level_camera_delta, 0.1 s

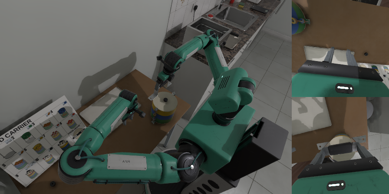R 164 755 718, -11 99 9, 68 1 73, 100. L -35 851 502, -1 100 0, -68 -1 -74, 41. Base. Camera 1034, 6 78 63, 100 -8 0

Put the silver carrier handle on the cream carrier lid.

R519513473500501500490 L500500500500500500500 B500500500
